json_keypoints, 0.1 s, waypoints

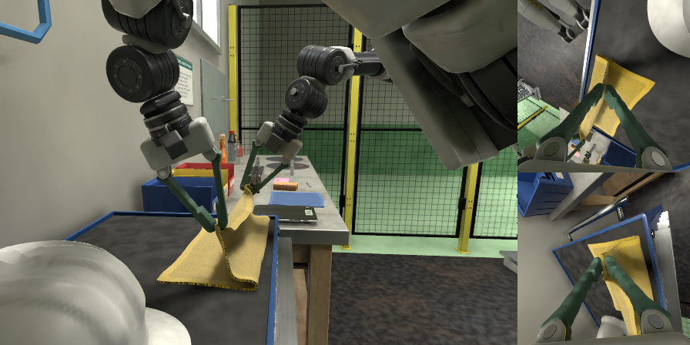R 628 135 1058, 43 31 -85, -73 -44 -53, 5. L 458 344 1065, -10 -38 -92, 59 72 -36, 3. Camera 29 622 1238, 74 -64 -18, -65 -76 0
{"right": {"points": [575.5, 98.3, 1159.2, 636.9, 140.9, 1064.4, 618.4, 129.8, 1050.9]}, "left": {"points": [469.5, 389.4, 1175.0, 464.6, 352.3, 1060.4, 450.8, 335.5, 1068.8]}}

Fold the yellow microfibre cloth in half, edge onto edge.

{"right": {"points": [589.0, 109.2, 1136.2, 651.6, 153.2, 1042.7, 629.5, 146.0, 1028.5]}, "left": {"points": [485.7, 408.1, 1150.4, 479.7, 371.7, 1035.5, 467.6, 351.0, 1045.6]}}
